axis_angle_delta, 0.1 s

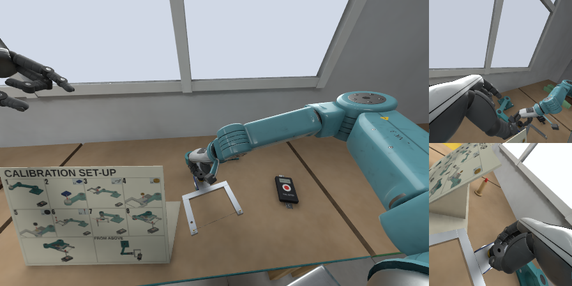R 462 -91 145, 0 0 -100, 87 50 0, 24, tips 15 27 124, 24 66 125, 6 67 125. L 499 172 451, -41 -71 -58, -87 50 0, 43, tips 15 -7 124, 15 -87 126, 6 -43 74. Base. Head -20 40. Camera 157 -29 549, 72 -26 -64, -34 -94 0

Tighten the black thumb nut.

right position: 0.0 0.0 0.1; rotation: 0.00 -0.06 -1.00 1.1; gripper: 0.8; thumb: 0.4 3.5 -1.4; index: -0.2 -1.8 -0.7; middle: -0.1 -1.7 -0.7
left position: 0.0 0.0 0.0; gripper: 4.3; thumb: 0.0 0.0 0.0; index: 0.0 0.0 0.0; middle: 0.0 0.0 -0.1
base: 0.0 0.0 0.0
